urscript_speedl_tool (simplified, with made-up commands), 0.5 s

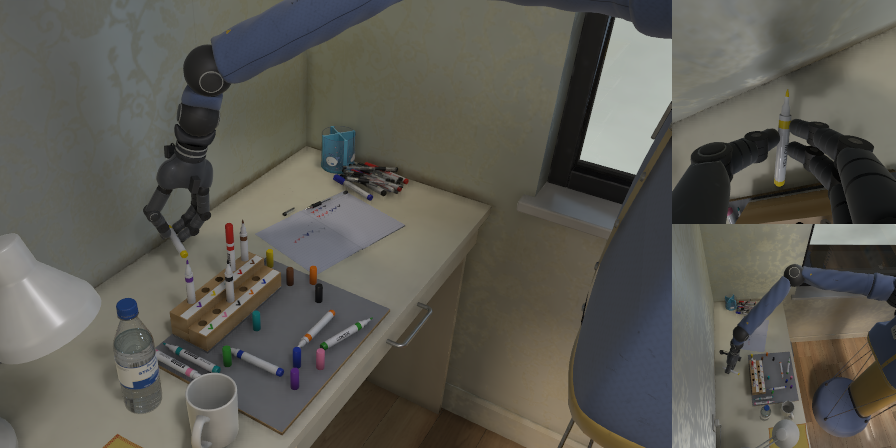R -309 812 1180, -27 96 -1, 80 23 55, 9, tips 0 -16 176, 15 15 177, -15 14 177. Base. Camera 922, 2 56 83, 100 -3 0

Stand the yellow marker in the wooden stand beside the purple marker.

speedl(in_tool([-0.037, -0.017, -0.084, 0.43, 0.10, 1.61]), a=5)
rq_move(255)
set_thumb([0.000, 0.000, 0.000])
set_index([0.000, 0.000, 0.000])
set_middle([0.000, 0.000, 0.000])
set_base([0.000, 0.000, 0.000])
